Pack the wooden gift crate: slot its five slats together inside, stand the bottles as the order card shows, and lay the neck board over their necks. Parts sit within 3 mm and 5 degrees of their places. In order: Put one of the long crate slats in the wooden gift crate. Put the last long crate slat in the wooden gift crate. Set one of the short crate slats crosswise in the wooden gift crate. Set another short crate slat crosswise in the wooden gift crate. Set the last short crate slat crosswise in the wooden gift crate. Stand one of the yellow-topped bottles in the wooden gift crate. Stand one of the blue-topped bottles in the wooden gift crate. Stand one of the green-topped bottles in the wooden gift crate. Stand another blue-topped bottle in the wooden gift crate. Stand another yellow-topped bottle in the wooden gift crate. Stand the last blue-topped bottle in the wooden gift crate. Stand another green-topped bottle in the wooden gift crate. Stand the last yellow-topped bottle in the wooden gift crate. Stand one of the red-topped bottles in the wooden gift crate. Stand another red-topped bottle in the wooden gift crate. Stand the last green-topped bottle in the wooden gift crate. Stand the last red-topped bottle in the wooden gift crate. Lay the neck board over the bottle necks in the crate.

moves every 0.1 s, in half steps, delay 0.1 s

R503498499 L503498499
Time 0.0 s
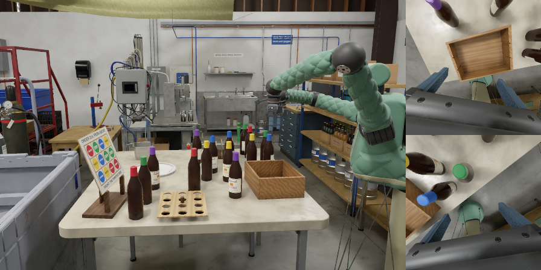C512 R627601800500600500537500593110e714562890 L591582686500600500536500593110e639493573

R503494499 L503494499
R503486499e492492498 L503486499e488488512
R503474499e494480499 L503474499e488474512
R503464499e494470499 L504464500e487464513
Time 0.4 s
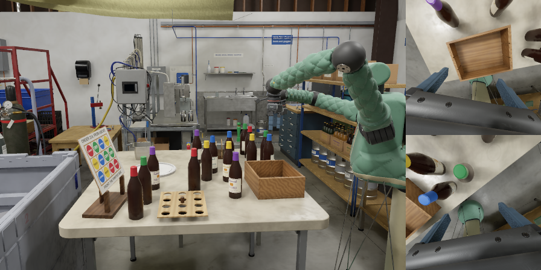C512 R627598800500600500537500593110e714560890 L591579685500600500536500593110e639491572

R504454500e494464499 L504454500e489458513
R504446500e492458498 L503446499e492456512
R503448499e492460498 L503448499e492458512
R500456500e492464498 L503456499e489460513
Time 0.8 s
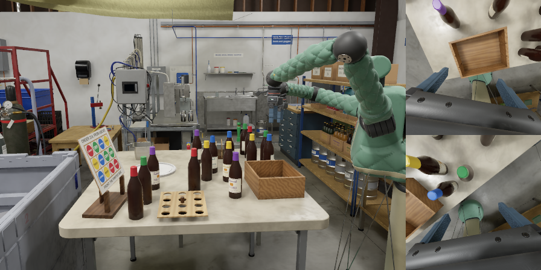C512 R627588800500600500537500593110e714550890 L592569685500600500536500593110e640481572

R500456500e492464498 L503456499e488460512
R503460499e492464498 L503460499e487460513
R503460499e492464498 L503458499e488460512
R503456499e492464498 L503456499e489458513
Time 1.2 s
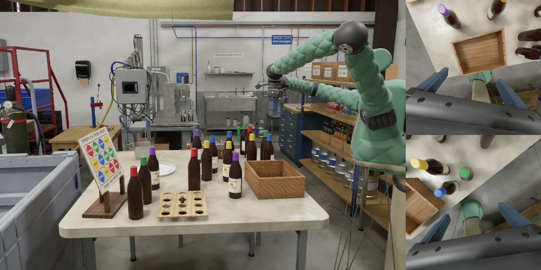C512 R627580800500600500537500593110e714541890 L591560686500600500536500593110e640473572

R503456499e492464498 L503456499e487458513
R504458500e492464498 L503458499e487458513
R503458499e492464498 L503458499e487458513
R503454499e492462498 L504454500e489456513
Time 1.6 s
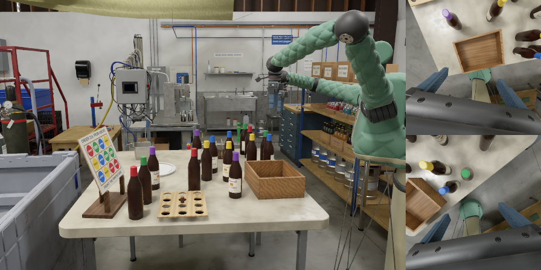C512 R627569800500600500537500593110e714532890 L591550685500600500536500593110e640463572

R503456499e492462498 L504456500e488458512
R503456499e492462498 L503456499e487458513
R503456499e492462498 L503456499e487458513
R503456499e492462498 L503456499e487458513
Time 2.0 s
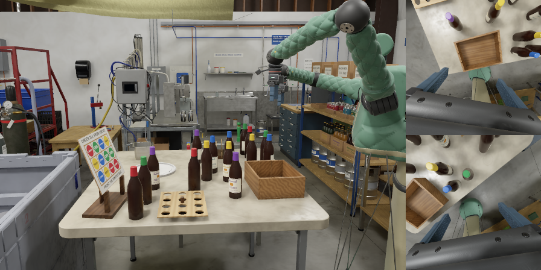C512 R627561800500600500537500593110e714523890 L591542686500600500536500593110e640454572

R503458499e492462498 L503458499e487458513
R503466499e494466499 L503464499e484460514
R504476500e494476499 L504476500e484468514
R504488500 L504488500
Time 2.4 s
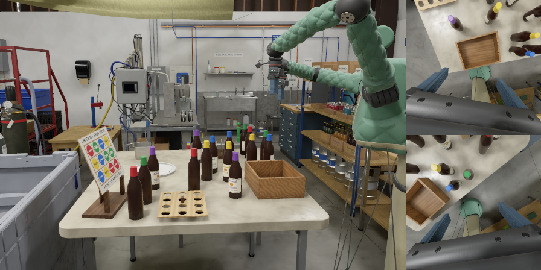C512 R627554800500600500537500593110e714515890 L592535686500600500536500593110e639446572

hold
hold
hold
R503496499
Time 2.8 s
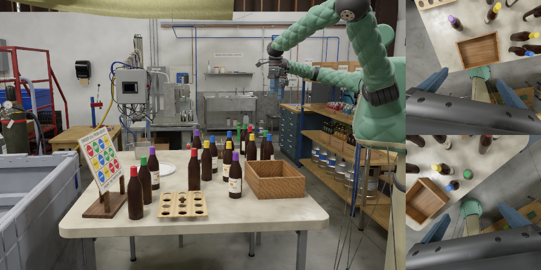C512 R627554800500600500537500593110e714515890 L591535686500600500536500593110e639446572

R503496499500500500460 L503496499
R492496507500506500460 L490496493
R478496518500512500460 L471496486
R454496535500524500460 L436496475
R429498552500536500460 L406498465
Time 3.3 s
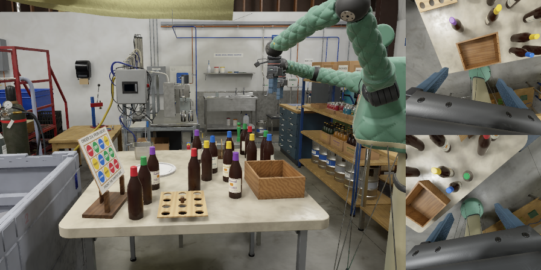C512 R623554803500600500543500590072e713515889 L587534684500600500537500593110e638448572

R411506563500544500460e466500488 L385498457
R404516568502546501460 L377498455
R412534566501544503460 L384496456
R420558563501542503500 L391496455
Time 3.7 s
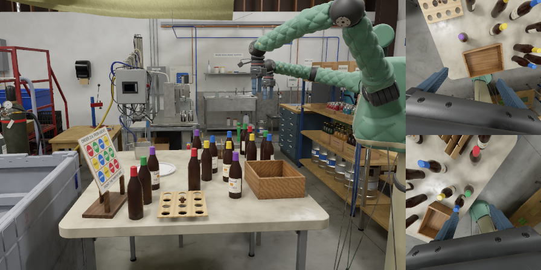C512 R601558819501600500572500569047e707517887 L558535673501600500537500593110e632453573

R427572557501540503477 L419494466
R430580555501538503500e455530482 L448494479
R433582554501536503500 L478494491
R430584557502538501500
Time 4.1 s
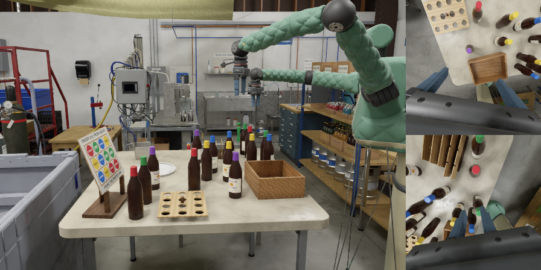C512 R586574829501600500588500548024e699523885 L544535668501600500536500593110e629455574

R430584555502536501500
R429584552501536503500
R429584552501536503500
R429586552501536503500
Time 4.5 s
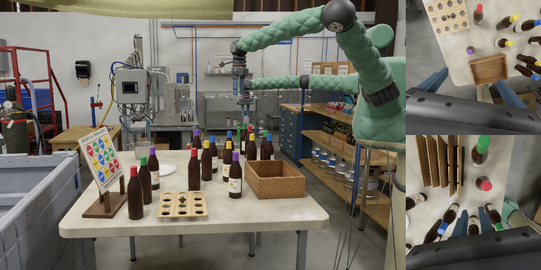C512 R567595843501600500598499518024e689532880 L544535668500600500536500593110e629455574

R439590546501530503500
R449596540501526503500
R466578528501518503500
R484554514502510501500
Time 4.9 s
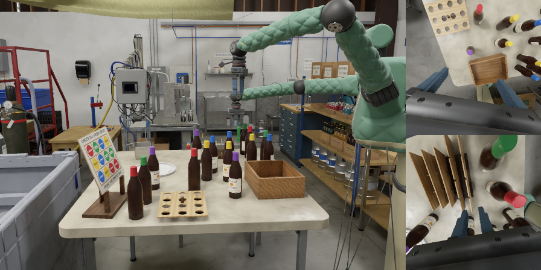C512 R556614851500600500600500499024e681541874 L544535668500600500536500593110e629455574

R497526505
hold
R502496501499500502500
hold
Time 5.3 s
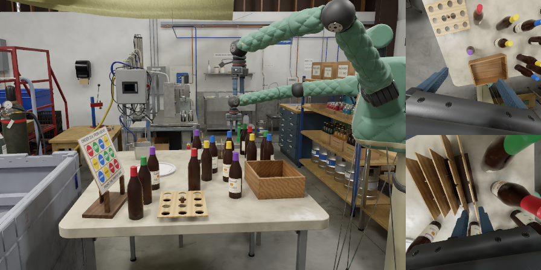C512 R555618852500600500600500497024e680543873 L544535668500600500536500593110e629455574

hold
hold
L504496502
R506496501 L505494503
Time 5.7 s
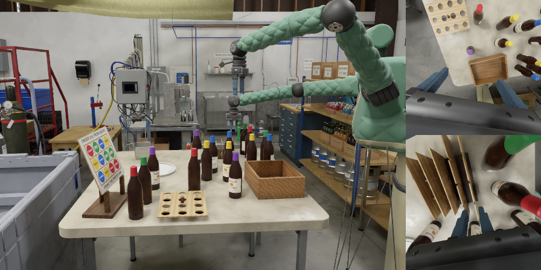C512 R555618852500600500600500497024e680543873 L544535668500600500536500593110e629455574

L508492502
hold
hold
hold
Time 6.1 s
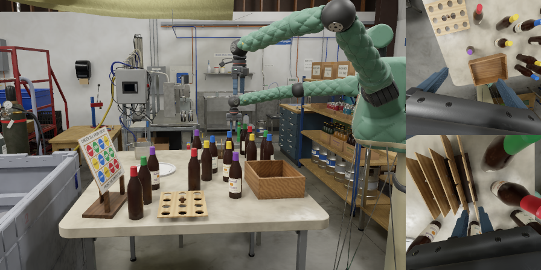C512 R555618852500600500600500497024e680543873 L544534668500600500536500593110e629455574

R502520501e478512482
R502548501
R503570504
R503586504500502500500
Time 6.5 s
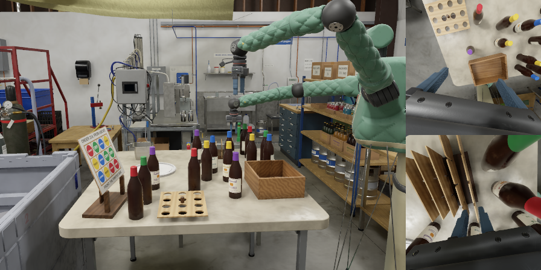C512 R555625852500600500600500497024e679546872 L544534668500600500536500593110e629455574

R503590504
R504590500
R504574502
R504554502
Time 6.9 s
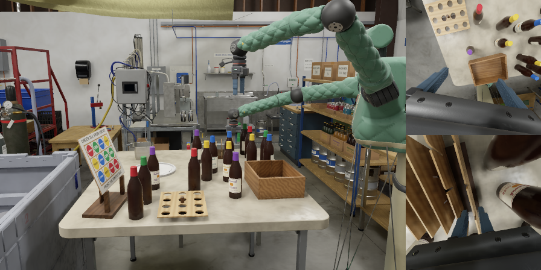C512 R555645852501600500600499496024e677556868 L544534668500600500536500593110e629455574

R504540502
R503528499
R504516500
hold
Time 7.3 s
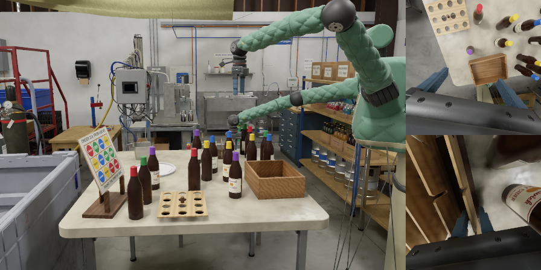C512 R555654852500600500600500496024e676559867 L544534668500600500536500593110e629455574

hold
R502496501500500500476
hold
hold
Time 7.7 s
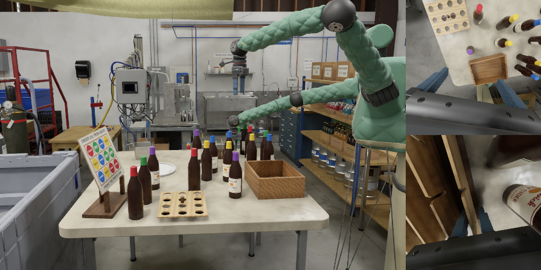C512 R555654852500600500600500496021e676560866 L544534668500600500536500593110e629455574

hold
hold
hold
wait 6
R506478501
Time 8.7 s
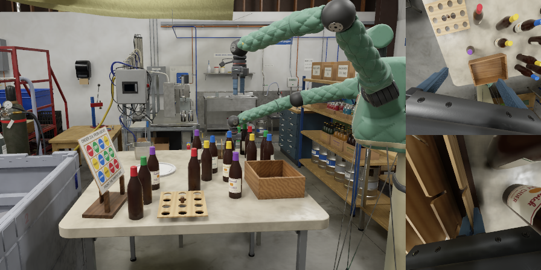C512 R555654852500600500600500497004e676559867 L544534668500600500536500593110e629455574

R506454501
R504422500
R505396494
R507382481
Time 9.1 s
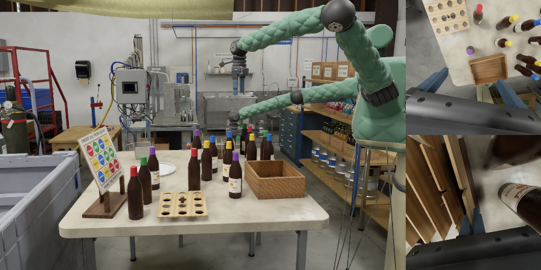C512 R555636851500600500600500496004e679552870 L544534668500600500536500593110e629455574

R510384462e491452500
R514394440500498500500e484452496
R516398423e481458493 L502498501
R519408413
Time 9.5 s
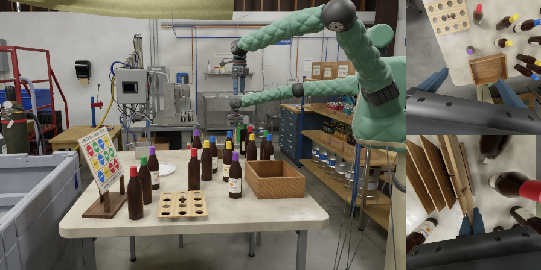C512 R558613837500600500600500497004e680541873 L544534668500600500536500593110e629455574

R519408409500498500500
R519412407500496500500
R520418405
R522434397498498499500
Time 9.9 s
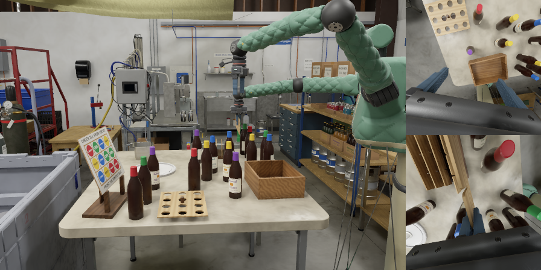C512 R561597819499600501600501499004e678533872 L544534668500600500536500593110e629455574

R526452385
R526474381500496500500
R525488378500496500500
R525496378e448500456
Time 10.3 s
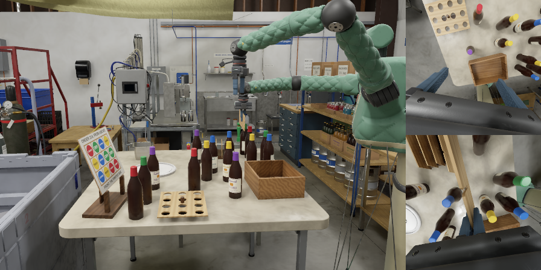C512 R566590793500600500600500501004e670530866 L544534668500600500536500593110e629455574

R525498378498498499500
R527496377498496499500
R528498376
R527496377500498500500
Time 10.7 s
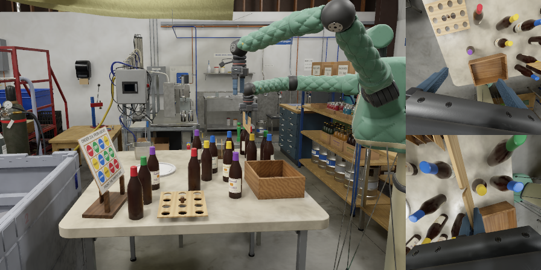C512 R572591762500600500600500503004e660530857 L544534668500600500536500593110e629455574

R526498381500496500500
R525498378
R525496378499498502500
R526496379499496502500
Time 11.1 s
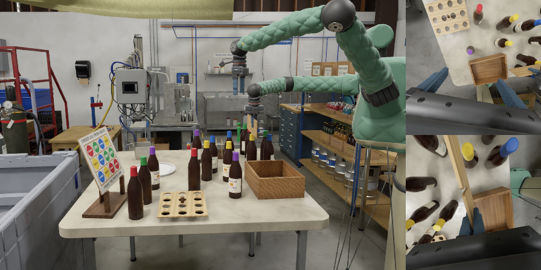C512 R577591735500600500600500505004e649531843 L544534668500600500536500593110e629454574

R528496376e441504413
R526498379500498500500e444506410
R526502379500498500500e449510410
R525518383498496499500e452516407
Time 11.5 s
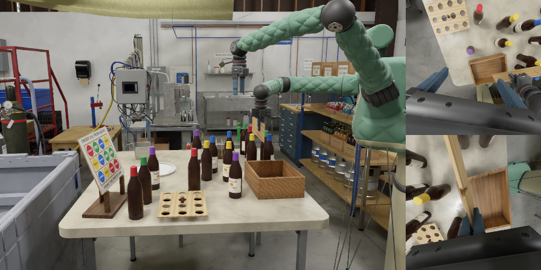C512 R582591711500600500600500507004e637531825 L544534668500600500536500593110e629454575

R526536385e455530402
R524546393499498502500
R521552403499498502500
R519546427
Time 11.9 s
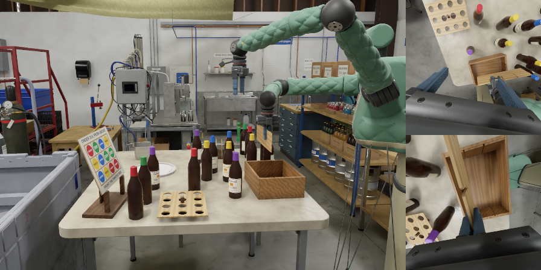C512 R586602687500600500600500509004e629537806 L544534668500600500536500593110e629454575

R511526456
R508512479
hold
hold
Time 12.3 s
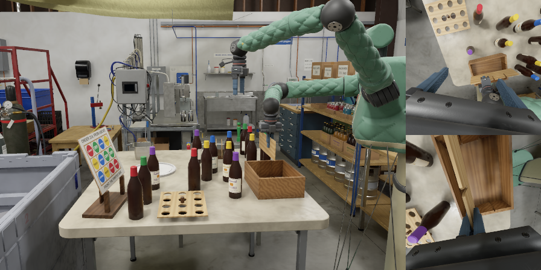C512 R587606681500600499600500509004e628539801 L544534668500600500536500593110e629454575

hold
R504518502497498501500
R504542502496498500500
R504556502494500499500
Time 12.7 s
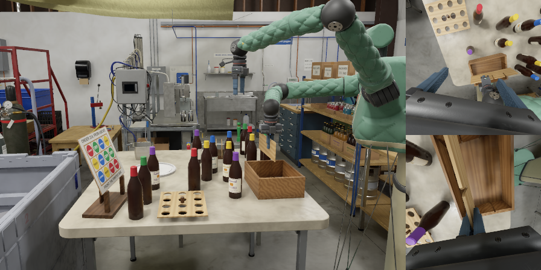C512 R588611681500600497599500510004e628542801 L544534668500600500536500593110e629454575

R503560504491500500500
R503552504
R504536502
R504524500
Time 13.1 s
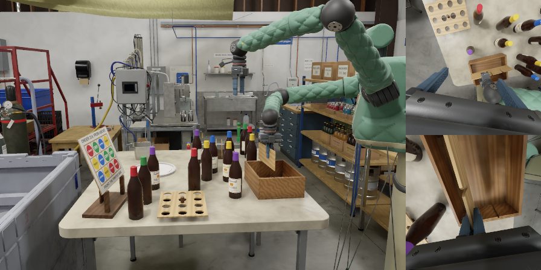C512 R587622681500600493599500510004e630550803 L544534668500600500536500593110e629454575

R504518500
R502512501
R502508501
R504504502
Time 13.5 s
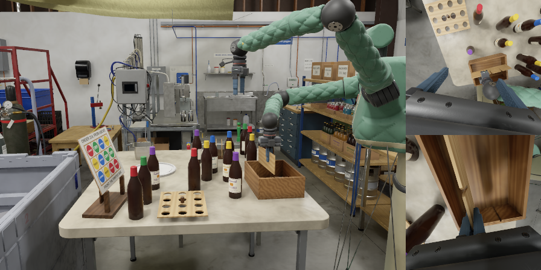C512 R587626681500600494600500510004e630552802 L544534668500600500536500593110e629454575

R505502503
R504502506
R503504508
R503506508
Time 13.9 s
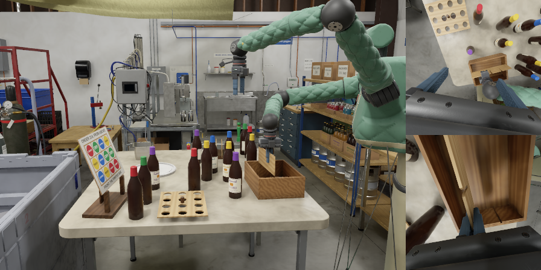C512 R588627682500600495599500510004e630553803 L544534668500600500536500593110e628454575

R502508505
R500510504
R501510503
R504510502
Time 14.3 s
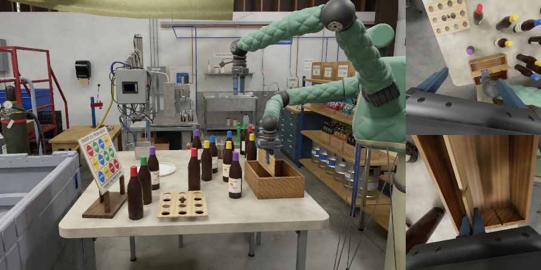C512 R587630682500600495600500510004e630554803 L544534668500600500536500593110e628454575

R505508503
R504512500502500501500
R504516497504500500500
R504512496
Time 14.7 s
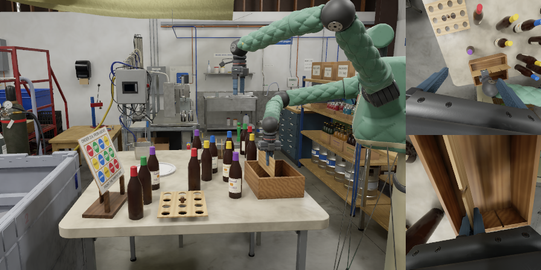C512 R587632682500600498599500510004e630554801 L544534668500600500536500593110e628454575

R504504497500500500500
hold
hold
R503522499497500501500
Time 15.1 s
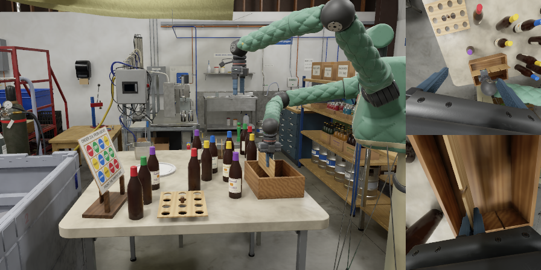C512 R587633682500600497599500510004e630555800 L544534668500600500536500593110e628454575

R504548497
R504568497
R504574497
R504566497
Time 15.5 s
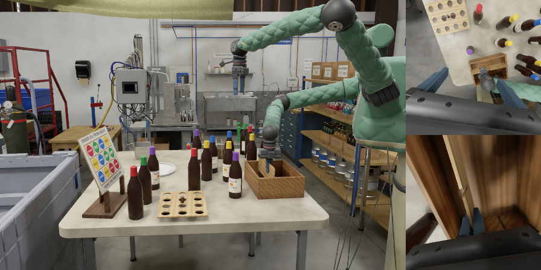C512 R587645682500600497600500510004e631561799 L544534668500600500536500593110e628454575

R504554497
R504536497
R504522497
R505512498
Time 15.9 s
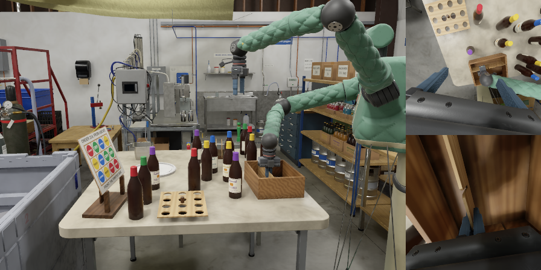C512 R587654681500600497600500510004e632566797 L544534668500600500536500593110e629454575

hold
hold
hold
R502496501500500500500
hold
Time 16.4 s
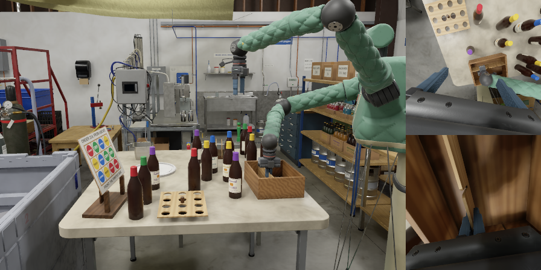C512 R587654681500600497600501510004e632566797 L544535668500600500536500593110e628454575

hold
hold
R504496502
hold
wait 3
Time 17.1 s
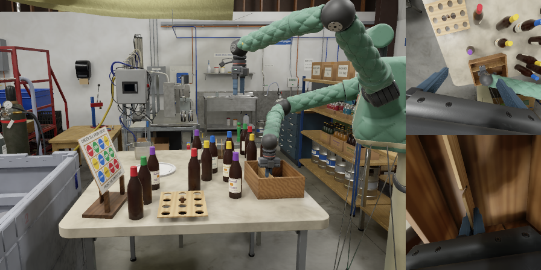C512 R587654681500600497600501510004e632566797 L544534668500600500536500593110e629454575

R504496502500500500520
hold
hold
hold
R503486499
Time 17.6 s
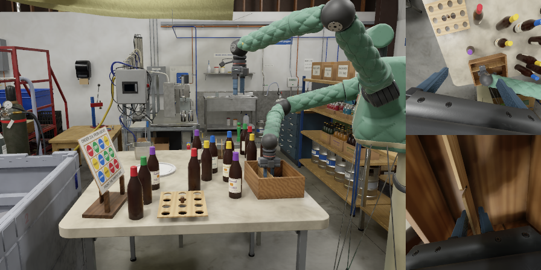C512 R587653681500600497600500510024e632566798 L544534668500600500536500593110e629454575

R503464499
R504438500
R504416502
R502424514503500499476
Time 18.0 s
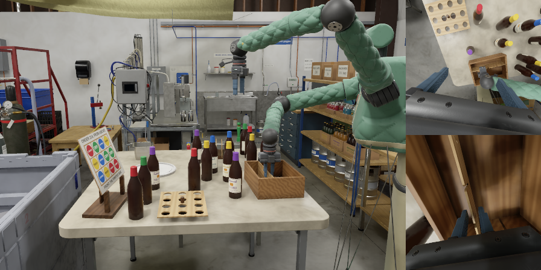C512 R588642681500600497600501510024e631560799 L544534668500600500536500593110e629454575

R500456536
R500484554
R498498564502500501500
R495502564
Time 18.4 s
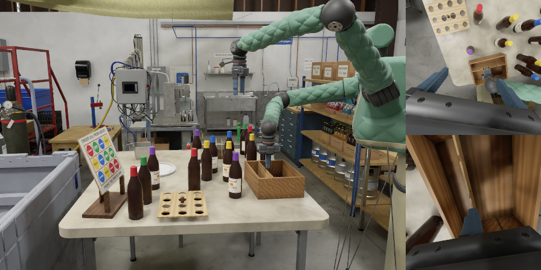C512 R586637693500600499600501510000e632555808 L544534668500600500536500593110e628454575

R498504564
R498502557503500499500
R499500547
R501498530
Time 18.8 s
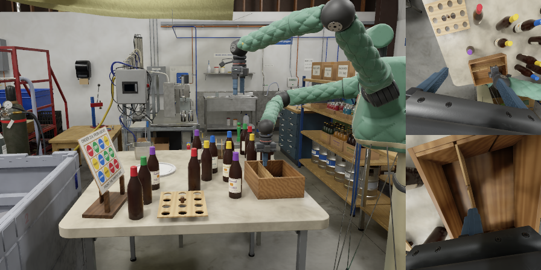C512 R585637703500600500599500510000e636554816 L544534668500600500536500593110e629454575

R502498514
hold
hold
R502500501
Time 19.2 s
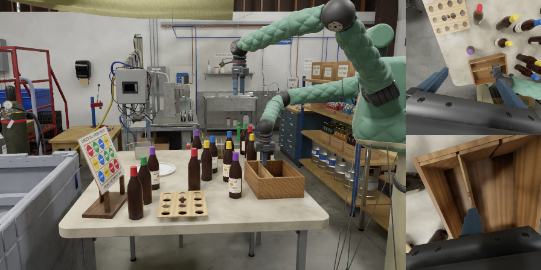C512 R585638705500600500600500510000e636554818 L544534668500600500536500593110e629454575

R502504501
R504506502
R504506500
R504506500
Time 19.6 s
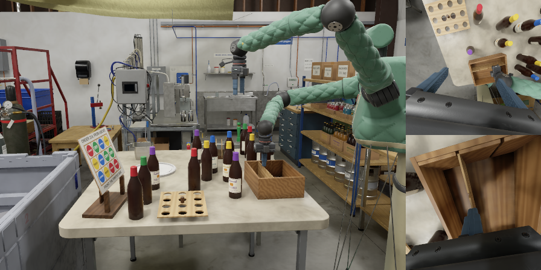C512 R585639705500600500600500510000e636555818 L544534668500600500536500593110e629454575

R503508499
R502506501
hold
hold
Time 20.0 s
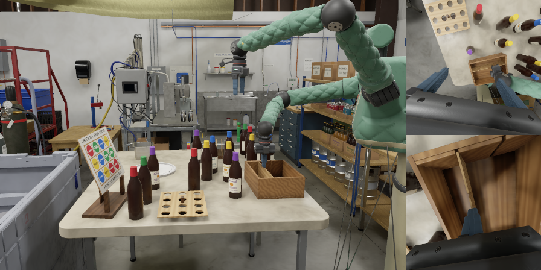C512 R585640705500600500600500510000e636556817 L544534668500600500536500593110e629454575

hold
R504486502
R505464507
R509428522
R514402540
